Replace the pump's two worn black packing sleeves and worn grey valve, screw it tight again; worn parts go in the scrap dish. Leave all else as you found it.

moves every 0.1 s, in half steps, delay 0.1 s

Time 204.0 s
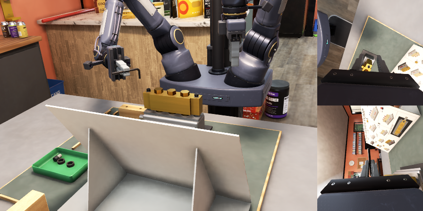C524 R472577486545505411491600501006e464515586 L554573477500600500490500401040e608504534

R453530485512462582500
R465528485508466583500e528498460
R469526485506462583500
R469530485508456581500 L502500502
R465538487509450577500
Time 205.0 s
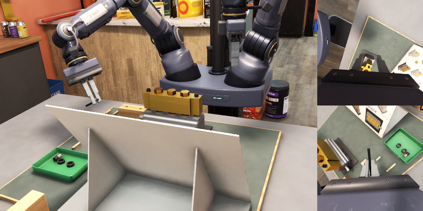C524 R448599478533588467414514452006e475527557 L554573477501600500490500401040e608504534

R467584491523432550500e551594410
R474584496522440540500e547590428
R488572501519454528500e535570453
R496558504511472515500e523548472
R500548504502488502500e508534483
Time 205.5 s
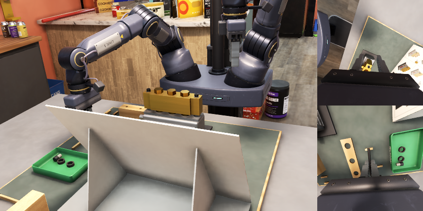C524 R440622475502600499454500411006e489550535 L554573477500600500490500401040e608504534

R502538502497498494500
R502530502495500493500
R502526502496500496500
R502518502
R500512502
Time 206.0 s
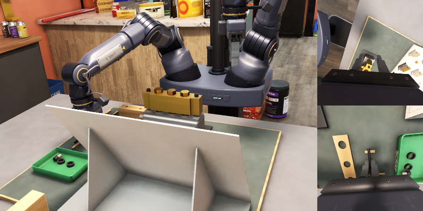C524 R440631475505600497457499410006e488553534 L555573477500600500490500401040e608504534

R500504502
hold
hold
R500502502500500500522
hold
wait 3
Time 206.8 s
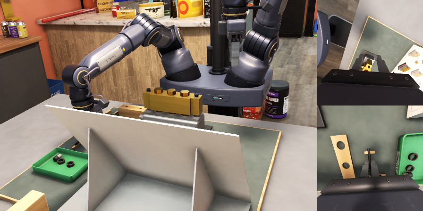C524 R440632475505600496457499410006e488554534 L555573477500600500490500401040e608504534

hold
hold
hold
R500490502
R500472502
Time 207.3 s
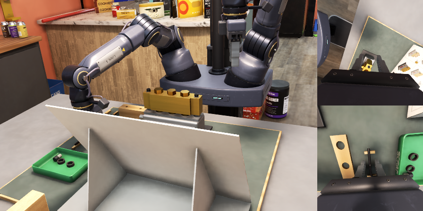C524 R440633475506600497457499410028e488554534 L555573477500600500490500401040e608504534

R502448504
R503428510
R504416522
R508418539
R509426551
